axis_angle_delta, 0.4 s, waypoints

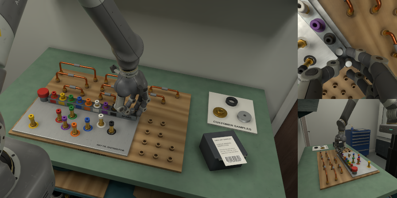R 586 -132 74, 11 -8 -99, 81 -57 13, 14, tips 0 -17 176, 30 4 177, 0 20 178, -30 9 177. Base. Camera -120 -318 758, 75 13 -65, 26 -96 9

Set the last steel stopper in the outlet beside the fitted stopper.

position: 0.0 0.0 -0.2; gripper: 1.2; thumb: 0.0 0.0 0.0; index: 0.0 0.0 0.0; middle: 0.0 0.0 0.0; ring: 0.0 0.0 0.0
